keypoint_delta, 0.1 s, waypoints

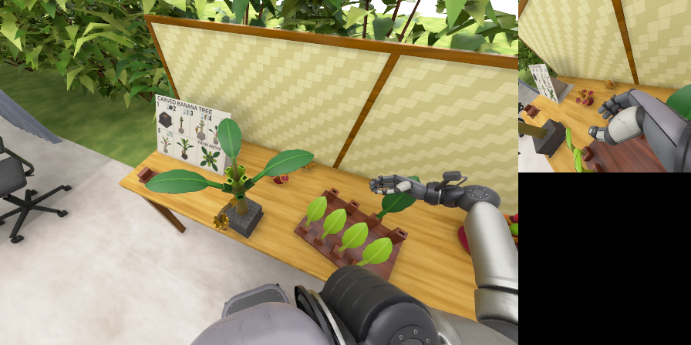R 366 458 298, -93 37 -2, 13 36 92, 25, tips 13 21 104, 18 58 105, 3 58 105, -11 59 102. Base. Camera 743, 0 79 62, 100 0 0

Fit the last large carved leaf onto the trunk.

R578498431509533551527527538t500500500i500500500m500500500r500500500 B500499500
